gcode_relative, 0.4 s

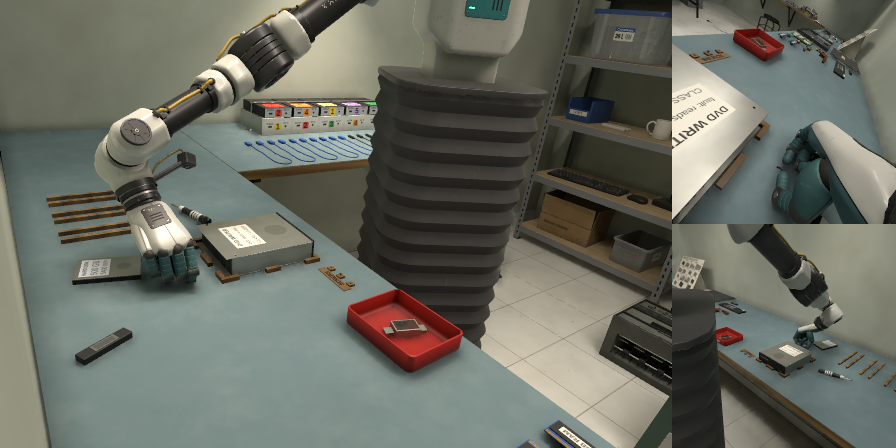R 331 -542 796, -5 16 -99, 81 58 5, 3, tips 17 34 106, 18 60 108, 7 44 75, -9 40 66, -21 39 59. Base. Camera 1053 -400 1226, -91 13 -40, 10 99 9

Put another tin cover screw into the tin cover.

G91 G1 X0.2 Y-0.2 Z-0.7 A0.0 B0.0 C0.0 S0.0
M100 (thumb) 1.3 4.3 1.8
M100 (index) 1.0 -5.0 0.8
